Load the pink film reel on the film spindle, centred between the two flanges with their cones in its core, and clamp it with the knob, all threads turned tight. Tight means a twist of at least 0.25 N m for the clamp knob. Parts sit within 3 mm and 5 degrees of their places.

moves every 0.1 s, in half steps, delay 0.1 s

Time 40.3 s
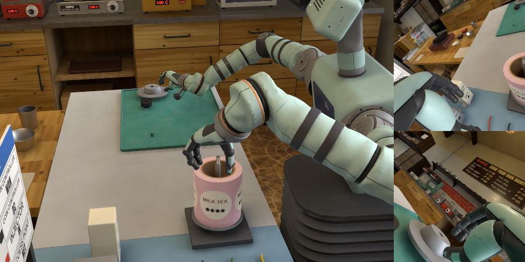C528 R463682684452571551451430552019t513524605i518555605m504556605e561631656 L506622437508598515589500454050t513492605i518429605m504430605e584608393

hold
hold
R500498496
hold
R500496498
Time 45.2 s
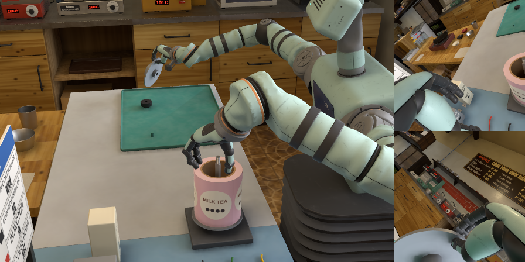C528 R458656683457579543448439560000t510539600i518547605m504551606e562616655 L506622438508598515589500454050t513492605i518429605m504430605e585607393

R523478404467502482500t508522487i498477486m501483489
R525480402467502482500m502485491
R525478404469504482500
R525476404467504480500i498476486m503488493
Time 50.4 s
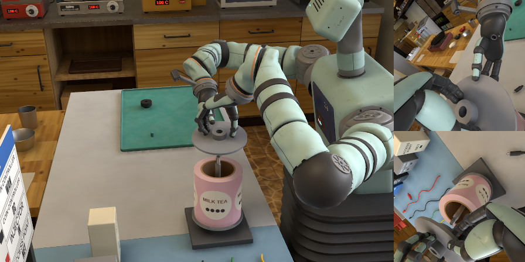C528 R507631498522488403503599488000t513534603i518546604m504547603e516624613 L510628484504600506593499463046t513490605i518431605m504432605e550609405

Lt500496500i500505500m500505500
Lt500496500i500505500m500505500
Lt500496500i500505500m500505500
Ri498478486m500491495 Lt500496500i500505500m500505500
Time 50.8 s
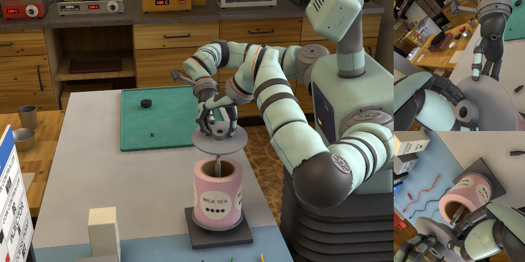C528 R507631498522488403503599488000t513534603i518546604m504547603e516624613 L510628484504600506593499463037t513486605i518435605m504437605e550609405

Lt500496500i500505500m500505500
Lt500501500i500505500m500505500
Rt502528484m501492497 Lt500501500i500505500m499500500
Lt500498500i500501500m500501500
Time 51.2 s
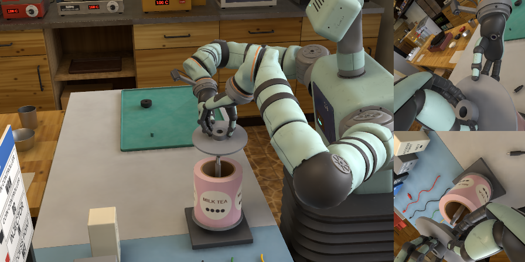C528 R507631498522488403503599488000t513534603i518546604m503546602e516624613 L510628484504600506593499463030t513484605i517440606m504442606e550609405

Lt501482496i500509498m500505498
Lt502468489i500518494m501511496
Li499519493
Lt503470489i499519493m501512495
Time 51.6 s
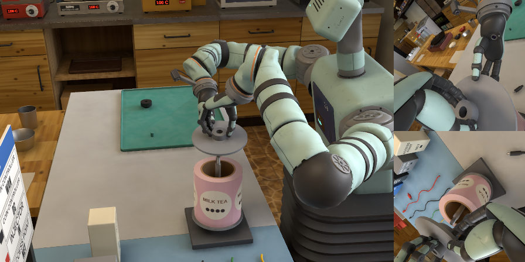C528 R507631498522488403503599488000t513534603i518546604m503546603e516624613 L510628484504600506593499463026t513481604i518442605m503442605e550609405

Lt503471490m500512496
hold
hold
hold
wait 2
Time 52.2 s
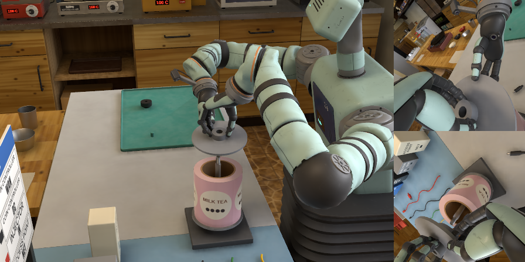C528 R507631498522488403503599488000t513534603i518546604m503546603e516624613 L510628484504600506593499463026t512481605i518443605m503443605e550609405

L502498504
hold
Lt504469488i499519494m501512496
L504496502
Li498519493
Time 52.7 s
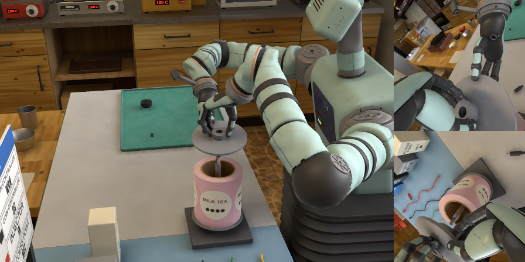C528 R507631498522488403503599488000t513534603i518546603m503546603e516624614 L510628485504600506593499463025t513481604i519443605m502443605e550609406

Rt500522489i499483491m501494497 Lt505464484i498523491m501514494
Rt500508497i500494497m500498499 Lt506461481i498526489m501516493
Rt500499500i500501500m500501500 Lt505466486i499521492m502513495
Rt500499500i501501500 Lt504469488i498519493m502512495
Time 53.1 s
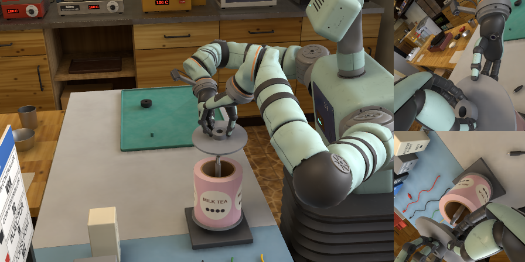C528 R507631498522488403503599488001t513533603i518547604m503546603e516624613 L511628485504600506593499463025t513480604i519443605m502443605e550609406

Rt500498500i500501500m500502500 Lt504466485i498522491m502513494
Rt500498500i500502500m500503500 Lt503471489i499518493m501511496
Rt500493500i500506500m500507501
Rt500492501i500509501m500508502
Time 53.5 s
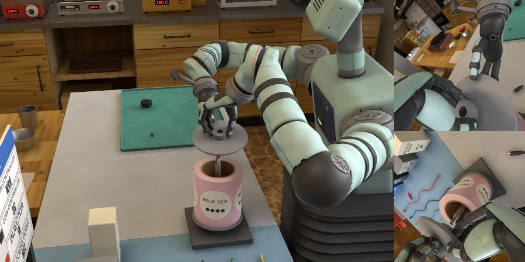C528 R507631498522487403503599488008t513530603i518550604m503550603e516625613 L511628485504600506593499463025t514481605i519443605m503443605e550609406

Ri500508501
Rt499496501i500504501
R502498504i500500501
R499500518t500498500
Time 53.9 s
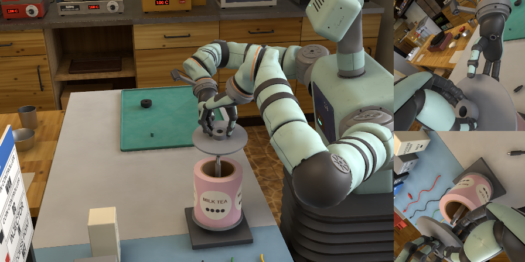C528 R507631498522487403503599488021t513523604i518557605m503556605e516625614 L511628485504600506593499463025t514481604i519443605m503443605e550609406

R494500534t500497500i500501500m500503500
R490500551t500491500i500508500m500508500
R488500563t500487500i500513500m500514500 L502498504498500500500
R485498577t500488500i500512500 L500508504492500501500
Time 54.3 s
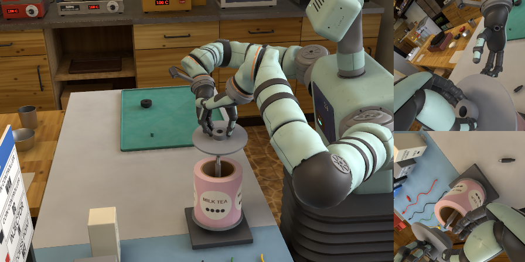C528 R504631509522488403503599488034t513516605i518563606m503563605e520626622 L511628485504600506593498463025t514481604i519443605m504443605e549609406

R482494585 L500516502484500501500
R485492573 L502520502482500501500
R492494551 L502522502486500501500
R498496524 L502522500492502501500
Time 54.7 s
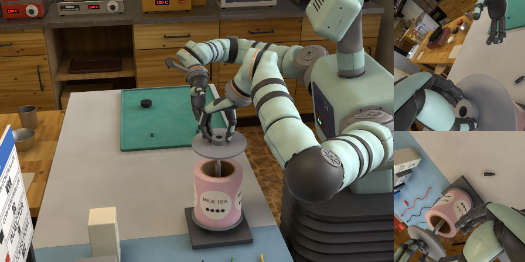C528 R501631523522487403503599488049t513509604i518570605m503570605e527627631 L510633485503600495593495464025t514481604i519443605m504443605e547608408

L502520500
L502520500t503469488i498520493m500513495
L502518500t503471489i498519493m500512495
L504518500
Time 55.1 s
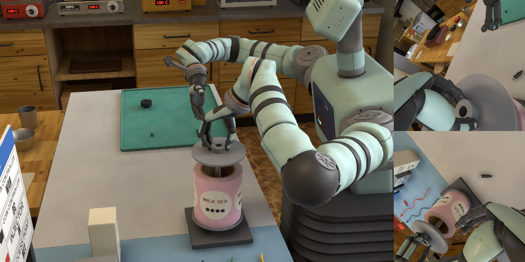C528 R501631525522487403503599488050t513508604i518570605m503570605e528627633 L510638485503600493593494463025t514481604i518443605m503443605e546610408

L504518502e494522502
L502518502
L502518500t502467487i499521492m502513495
L504520500t502471489i499519494m502511496
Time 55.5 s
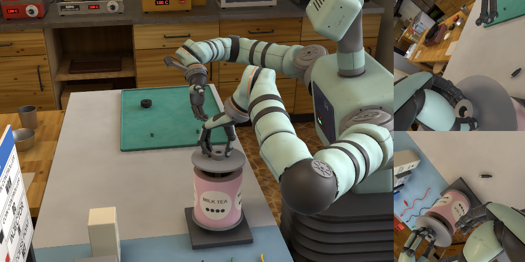C528 R501631525522487403503599488050t513508604i518570605m503570605e528626633 L510643485503600493593495463025t515481605i518443605m502443605e545614408

L504520502
L504518502t502469488i499520493m501512495
R502496502 L504514502t501475492i499517495m501510497
L504506502t500491498i500506498m500504499
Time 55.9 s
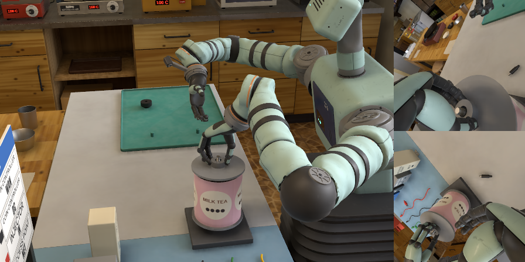C528 R501631525522487403503599488050t513508604i518570605m503570605e528626633 L510648484503600493593495463025t514481604i517442605m503443605e545617407

L504500502t500501500i500499500m500499500
Lt501501500i500499500
Lt501502500i500498500m500498500
Lt501502500i500498500m500498500
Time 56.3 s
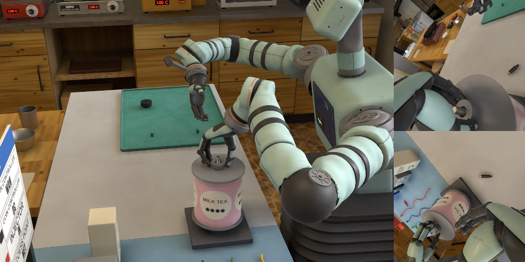C528 R501631525522487403503599488050t513508604i518570605m503570605e528626633 L510649485503600493593495463030t514483605i518440606m503440606e545618407

Lt500506500i500495500m500495500
Lt499508500i500491500m501490500
Lt499505500m501492500
Li500493500m501496500
Lt499500500
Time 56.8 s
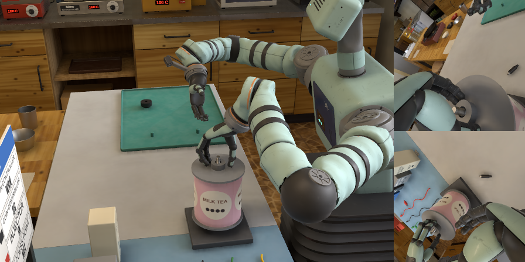C528 R501631525522487403503599488050t513508604i518570605m503570605e528626633 L510649485503600493593494463045t514489605i518432606m504431606e545618407

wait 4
Li500500499
Lm500501499
R504498502 Li500501500
Li500502501
hold
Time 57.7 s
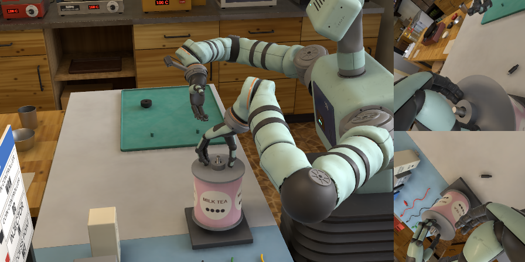C528 R501631525522487403503599488050t513508604i518570605m503570605e528627633 L510649485503600493593494463046t513489605i518430605m504432605e545618407

Li500502500
Li500502500
R497500512504498502500t500495500i500505500m500505500 L502488500
R490506533511496507500 L502468500i500501500
R484514555515494511500 L489450493t500503500i500497500m500497501
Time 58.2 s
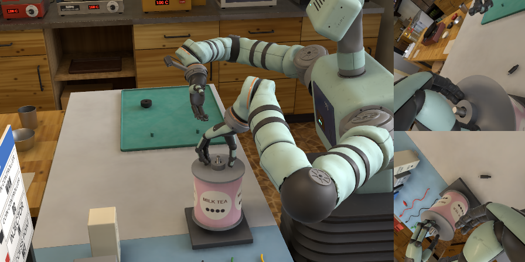C528 R500631526523489403503599489051t513508604i518571605m503571605e529626633 L510648485503600493593494463044t513489605i518432606m504433605e545617407

R475520576521492515500 L470438476504500500500
R470522588525490516500 L449442458510502499500
R470524590527490518500t500499500 L430460443514506497500t500501500m500499500e515524487
R468524588527490518500 L419474436514506497500e507536489
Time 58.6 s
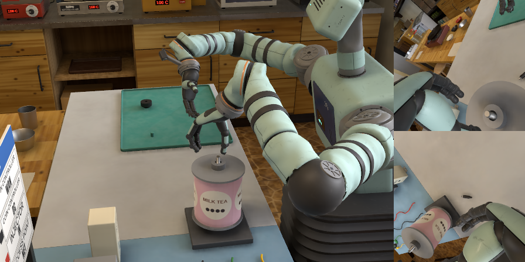C528 R494637545529509405491599506059t513504604i518575605m503575605e535622640 L501635478504600498592496461050t513492605i518430606m504430606e549616405

R468524588527490518500 L417478434514504499500e498532498
R468524590527490518500 L417478434514504499500
R470524592529490518500 L419478436514504499500
R470524592529490518500 L430482445512504499500
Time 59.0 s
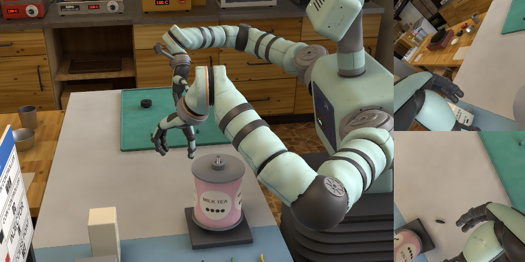C528 R487644565533532411477594525060t513503604i518575605m503575605e539618643 L482630464507599510590498457050t513492605i518430606m504430606e548621405

R470524590527490518500 L447486458508502501500
R470524590527490518500 L468490474504502502500
R472524590527490518500
R472526590527492518500
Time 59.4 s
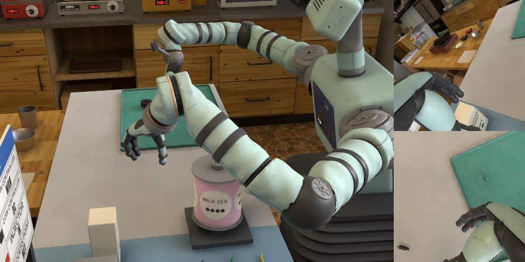C528 R481650584534551421464585539060t513503604i518575605m503575605e541617644 L472628456508598516589500455050t513492605i518429606m504430606e545622407

R470526590529492518500
R470526588529490518500
R470526588527490518500
R470526588527490518500
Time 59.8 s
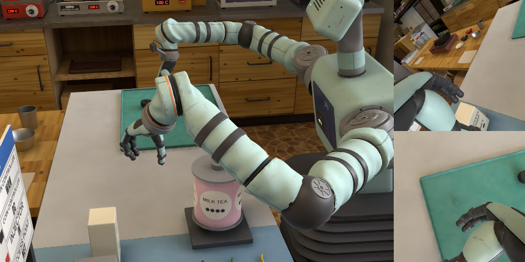C528 R473658607531572438449568553060t513503604i518575605m503575605e543619646 L472628456508599515589500455050t513492605i518429606m504430606e545622407

R470526588529490520500
R472526588529490520500
R472526588527490518500
R472526588527490518500
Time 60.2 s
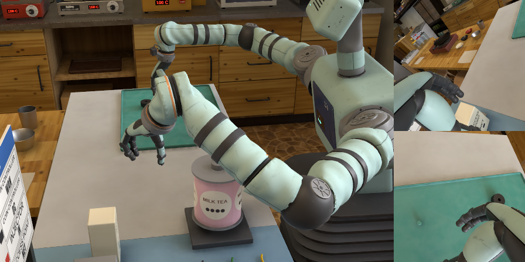C528 R466665627524587457437548560060t513503604i518575605m503575605e544622647 L472628456508599515589500455050t513492605i518429606m504430606e545622407

R472528588529492520500
R470528588529492520500
R470526586529490520500
R472528586528490520500
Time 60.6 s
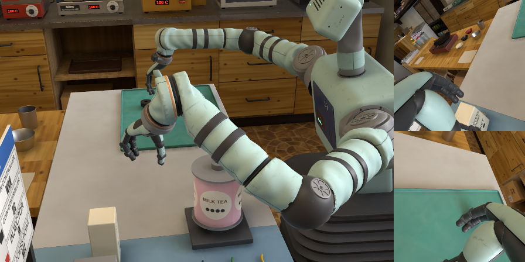C528 R459672648515596477427526563060t513503604i518575605m503575605e545626647 L472628456508599515589500455050t513492605i518430606m504430606e545622407

R472528586528490520500
R475524576525492518500
R480518562521494515500
R489510539515494509500
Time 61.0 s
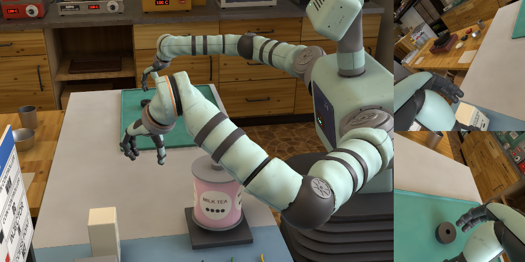C528 R453678667503600496421505561060t513503604i518575605m503575605e544630647 L472628456508599515589500455050t513492605i518429606m504430606e545622407

R495504514
R500498502502500504500
hold
hold
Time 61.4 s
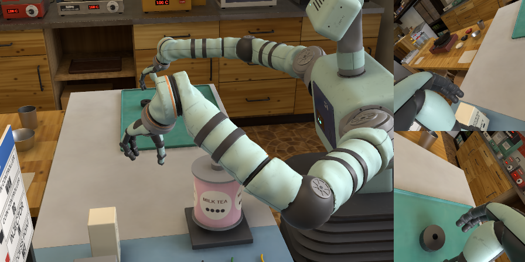C528 R451679671500600500420500560060t513503604i518575605m503575605e544631647 L472628456508599515589500455050t513492605i518430606m504430606e545622407

hold
hold
R500496496 L502496496
L502496496
hold
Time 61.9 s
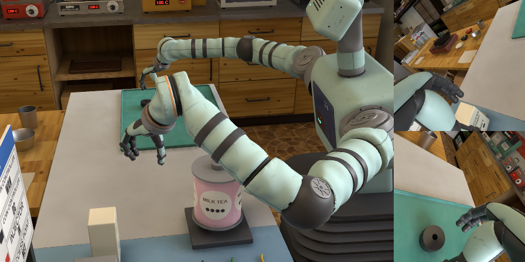C528 R451679670500600500420500560060t513503604i518575605m503575605e544631647 L472628456508599515589500455050t513492605i518429606m504430606e545622407

hold
R496508496
R488520495
R483528493
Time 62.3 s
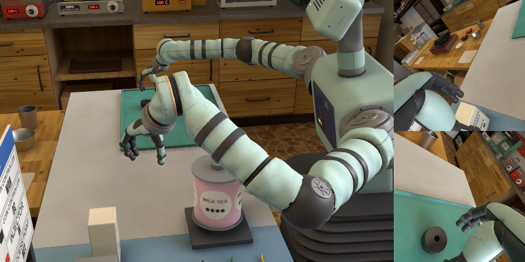C528 R449682670500600500420500560060t513503604i518575605m503575605e542633645 L472628456508599515589500455050t513492605i518430606m504430606e545622407

R485532493
R492528495
R498524496
R502522498
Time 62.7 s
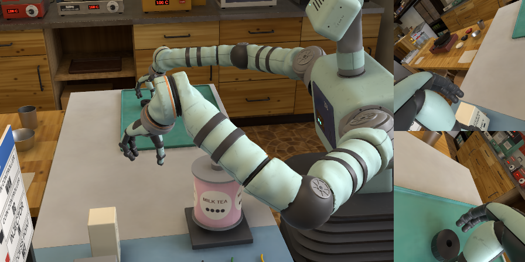C528 R447688669500600500420500560060t513503604i518575605m503575605e539636642 L472628456508599515589500455050t513492605i518429606m504430606e545622407

R504518500
R504508500
hold
hold
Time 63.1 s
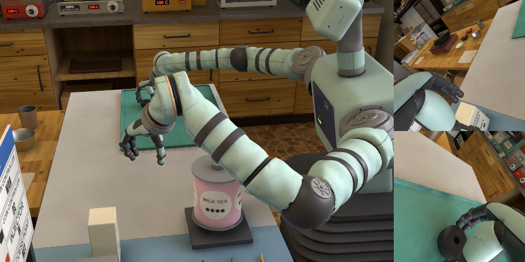C528 R447692669500600500420500560060t513503604i518575605m503575605e538638641 L472628456508599515589500455050t513492605i518429606m504430606e545622407

Rt500503500i500498500m500497500
Rt500505500i500496500m500495500
Rt500505500i500495500
Rt500505500i500495500m500495500
Rt500505500i500495500m500495500
Ri500495500m500495500
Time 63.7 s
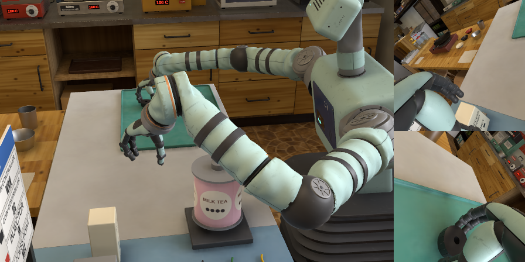C528 R447692669500600500420500560048t513509604i518569605m503569605e538638641 L472628456508599515589500455050t513492605i518429606m504430606e545622407

Rt500504500i500495500m500495500
Rt500504500i500495500m500495500
Rt500504500i500495500m500495500
Rt500499500i500497500m500495500
Rt500507499i500496499m500499499
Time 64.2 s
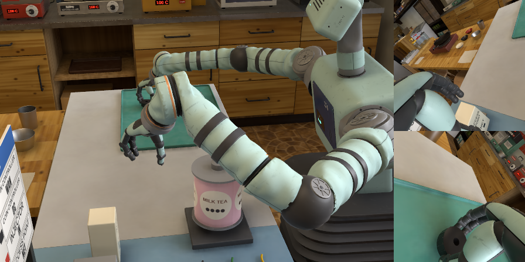C528 R447692669500600500420500560039t513511605i518564606m503563605e538638641 L472628456508599515589500455050t513492605i518429606m504430606e545622407

Rt501516497i499492498m500497499
Rt502523495i499488497m500496498
Rt502521496m500494499
Rt501521496i500486497m501492498
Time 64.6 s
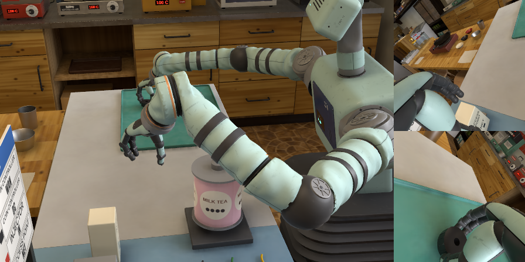C528 R447692669500600500420500560037t513514604i518563605m503563605e538638641 L472628456508599515589500455050t513492605i518429606m504430606e545622407

hold
hold
hold
hold
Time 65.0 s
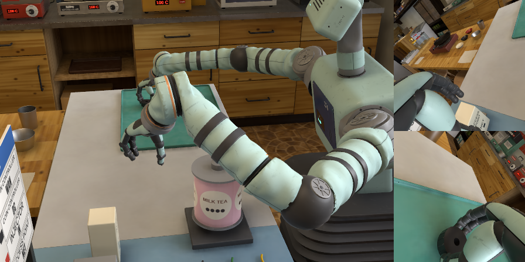C528 R447692669500600500420500560036t512514604i519563605m504563605e538638641 L472628456508599515589500455050t513492605i518429606m504430606e545622407

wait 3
R504478500
R504458498
R507446489500498500500
R512442475500494500500
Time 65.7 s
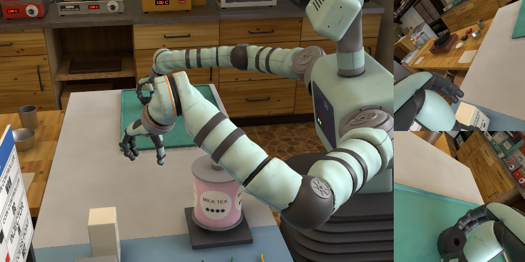C528 R447688669500600500420500560036t512514604i519563605m504563605e539636642 L472628456508599515589500455050t513492605i518429606m504430606e545622407

R521450450500482500500
R529460424500470500500t503521495
R534466409500464500500
R535470405498462498500
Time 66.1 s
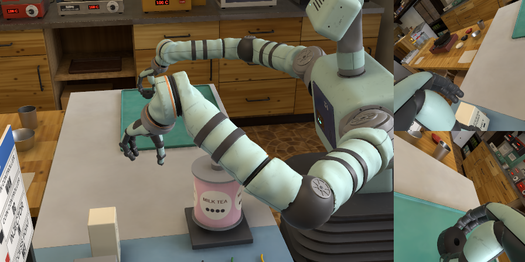C528 R451677656499600501411499546036t513514604i519563605m504563605e548629649 L472628456508599515589500455050t513492605i518429606m504430606e545622407

R535470405498462498500
R535470403498462498500
R535470403498464498500
R535470403498464500500
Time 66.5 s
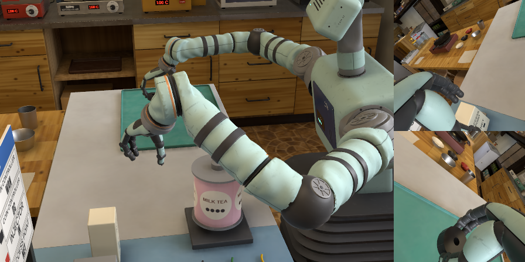C528 R459671635500600501402500519036t514514604i519563605m504563605e554625652 L472628456508599515589500455050t513492605i518429606m504430606e545622407

R535470403498462500500
R535470403498462498500
R535470405498464498500
R535470405498464498500
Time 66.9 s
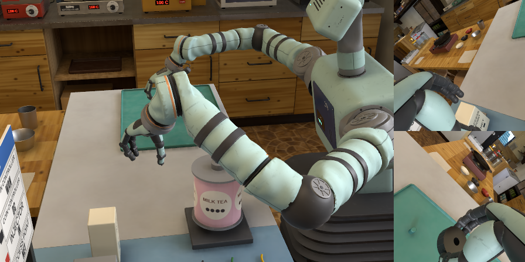C528 R466665614499600501400499491036t514514604i519563605m504563605e554623653 L472628456508599515589500455050t513492605i518429606m504430606e545622407

R533470403498462498500
R533470403498462500500
R535470403498462500500
R535470403500462498500
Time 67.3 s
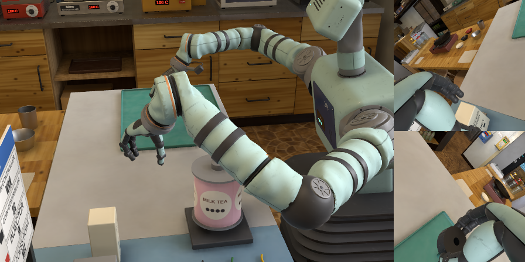C528 R473659593499600501407500464036t514514604i519563605m504563605e549623650 L472628456508599515589500455050t513492605i518429606m504430606e545622407

R535470403500464500500
R535470403498464500500
R535470405498462498500
R535470405498462498500
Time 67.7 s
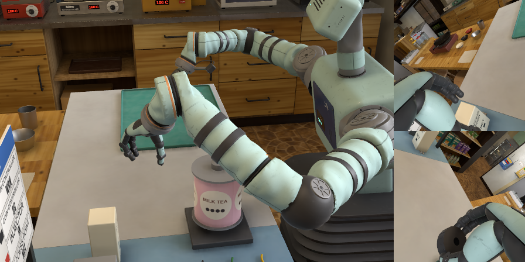C528 R481653572500600501420500440036t514514604i519563605m504563605e540624644 L472628456508599515589500455050t513492605i518429606m504430606e545622407

R533470405498464500500
R533472405500464500500
R535472405500464500500t500521495
R535470405498464500500
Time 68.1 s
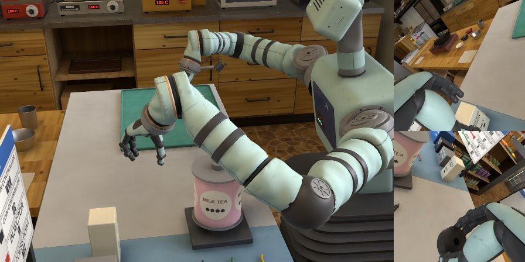C528 R487648553500600501438500422036t514514604i519563605m504563605e531624636 L472628456508599515589500455050t513492605i518430606m504430606e545622407

R535470407498464500500
R535470407498464500500
R535470407498464500500
R533470407500464500500
